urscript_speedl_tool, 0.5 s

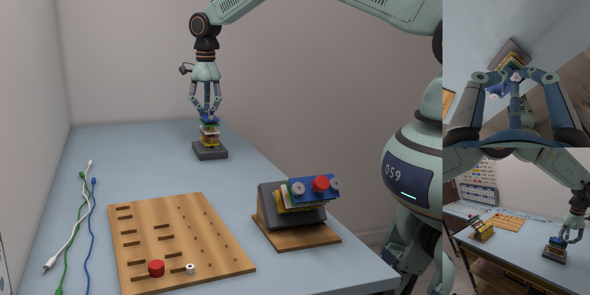R -47 270 1192, 0 100 0, 90 0 45, 15, tips 0 -15 145, 12 7 146, -17 6 146. Base. Camera 405, 0 32 95, 100 0 0

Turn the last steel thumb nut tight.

speedl(in_tool([0.001, -0.002, 0.000, 0.00, 0.01, -0.01]), a=5)
rq_move(214)
set_thumb([0.000, -0.017, 0.005])
set_index([0.024, 0.007, 0.007])
set_middle([-0.018, 0.017, 0.007])
set_base([0.000, 0.000, 0.000])
